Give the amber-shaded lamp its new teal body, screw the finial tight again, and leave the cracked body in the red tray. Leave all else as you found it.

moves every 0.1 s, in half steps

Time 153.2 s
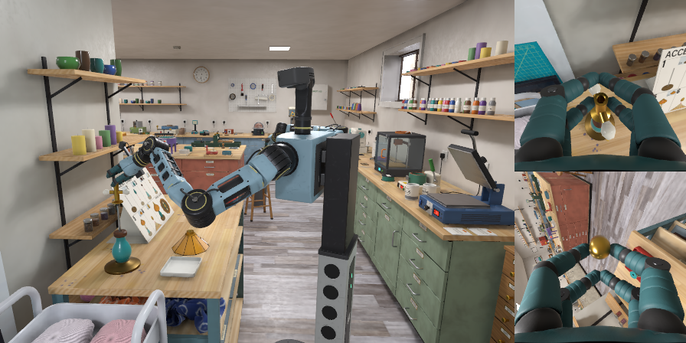C512 R518573748472558577511581443019t519482631i519517630m481506627r481494627e604544676 L369573549420556523527500596000t518505630i519492631m481487631r481516631e457580488

L502510499
L503510498
L502510496
L502508496
hold
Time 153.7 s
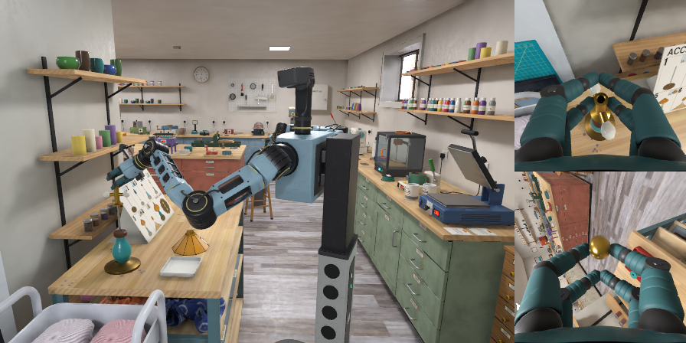C512 R518573748472558577511581443019t519482631i519517630m481506627r481494627e604544676 L369575549420556523527500596000t518505630i519492631m481487631r481516631e458581487

hold
hold
hold
hold
hold
L503498498
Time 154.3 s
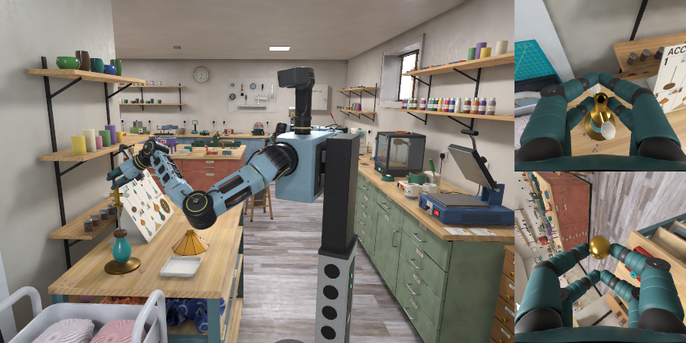C512 R518573748472558577511581443019t519482631i519517630m481506627r481494627e604544676 L369575549420556523527500596000t518505630i519492631m481487631r481516631e458581487

hold
hold
hold
L503508498
L503522498
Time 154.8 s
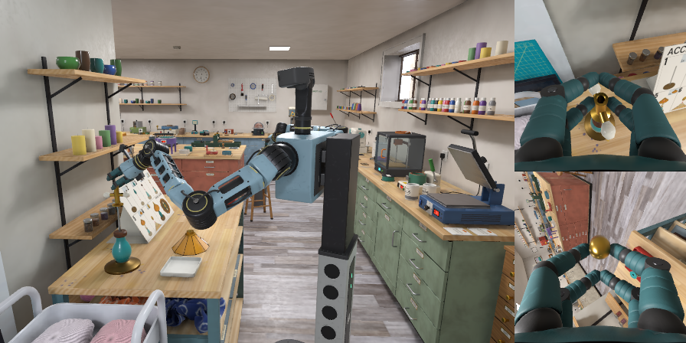C512 R518573748472558577511581443019t519482631i519517630m481506627r481494627e604544676 L369575549420556523527500596000t518505630i519492631m481487631r481516631e458581487

L503546498
L502568496e517518486
L502586496
L502594496
L502588496
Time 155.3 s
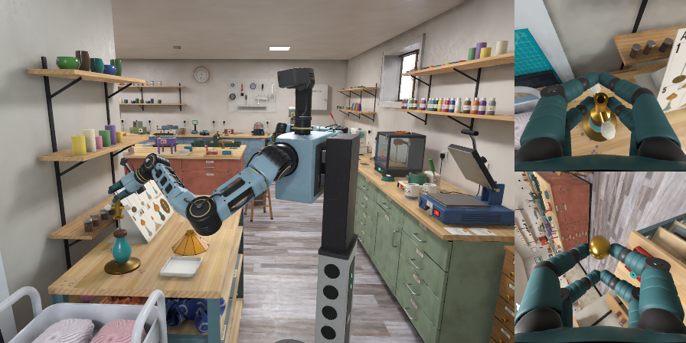C512 R518573748472558577511581443019t519482631i519517630m481506627r481494627e604544676 L369589549420556523527500596000t518505630i519492631m481487631r481516631e462585485

L503572498
L503552498
L502536499t500498499i500502498
L502520499t500503500i500498499m500503498r500497498
L502508499t500513501i500490501m500497500r500502500
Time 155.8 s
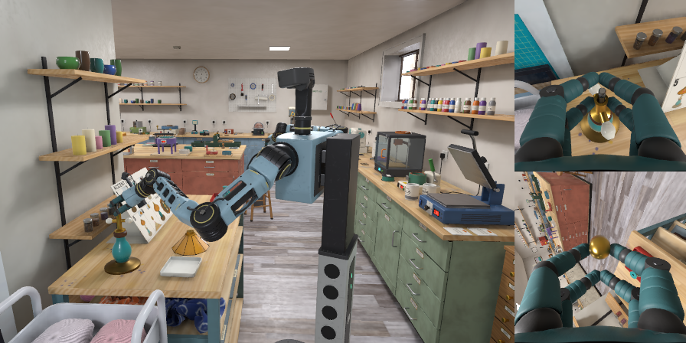C512 R518573748472558577511581443019t519482631i519517630m481506627r481494627e604544676 L369601549420556523527500596000t518505630i519491630m481487631r481516631e465589484

Lt500518501i500486501m500493500r500505500
Lm500492500r500505500
Lm500494500
Lt500502500i500497500m500497500
hold
